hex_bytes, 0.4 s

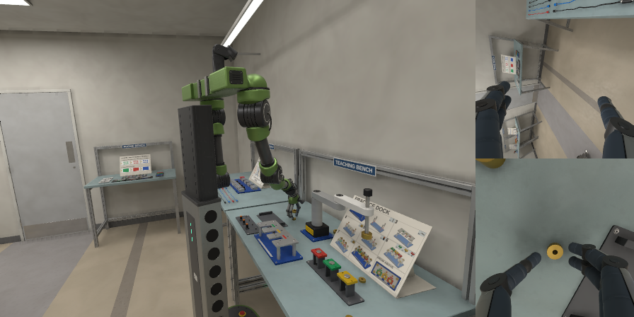R 347 668 1589, -3 100 -2, -76 -4 -64, 41, tips 0 -29 146, 12 29 147, -12 28 146. L -338 389 1833, -38 58 72, 27 82 -51, 126, tips 0 75 145, 12 -74 147, -12 -74 147. Base. Camera 1522, -1 16 99, 100 6 0

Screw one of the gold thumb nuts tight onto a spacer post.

7F680084B800800800AC9800800800800800800800800800800800800800800800000800800800800800800800800800800800800
